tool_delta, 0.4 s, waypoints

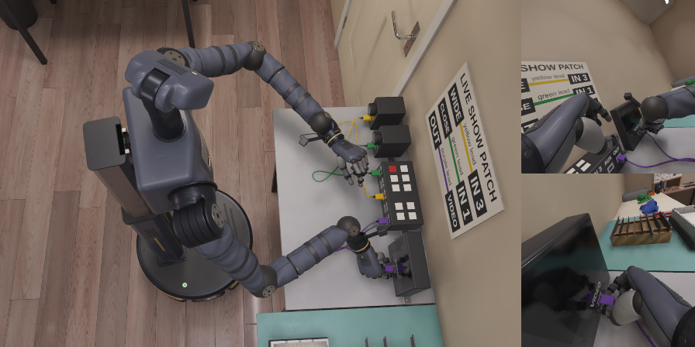R 462 1481 277, 74 67 3, -2 7 -100, 5, tips 13 34 124, 15 62 125, 7 45 63, -10 43 56, -22 42 51. L 337 1331 517, 33 60 -73, -51 77 40, 13, tips 15 -27 124, 16 -67 126, 7 -44 74, -10 -40 66, -21 -39 60. Base. Camera 2322, 3 93 38, 100 -3 0

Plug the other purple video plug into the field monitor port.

R502494505502501502495t508532485i507466483m500500500r500500500l501499501 L499500500500500500499t500500500i500500500m500500500r500500500l500500500 B500500500
